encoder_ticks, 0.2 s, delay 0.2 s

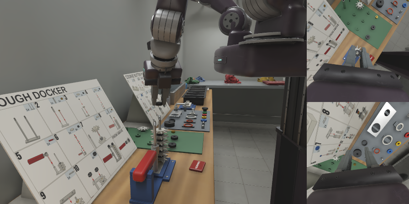R joints 28 40 17 111 -1 11 -153, 366 -350 168, 1 -1 -100, -80 -60 0, 41. L joints 11 -7 73 101 77 33 23, 329 120 214, 17 -51 -84, -95 -31 0, 18. Torso joints 887. Base. Camera 246 719 326, 16 -97 -19, -99 -16 -2
2363,2502,2242,3316,2038,2175,302,41,2174,1970,2883,3193,2929,2424,2314,18,887,0,0,2048

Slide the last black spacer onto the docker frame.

2363,2501,2242,3317,2036,2173,303,41,2206,1989,2922,3163,2935,2420,2267,10,887,0,0,2048
